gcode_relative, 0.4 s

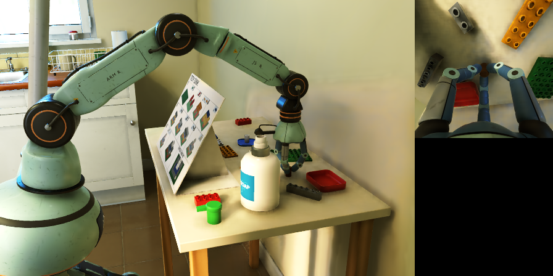R 591 -98 30, 0 -1 -100, 73 69 0, 12, tips 0 -13 146, 13 7 146, -13 8 145. Base. Camera 30 -995 497, 31 89 -33, 94 -34 -3

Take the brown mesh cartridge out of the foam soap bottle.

G91 G1 X-0.2 Y0.2 Z-1.6 A0.0 B0.0 C0.0 S22.3
M100 (thumb) 0.0 -14.9 4.5
M100 (index) 16.9 9.6 7.2
M100 (middle) -16.1 8.7 6.4
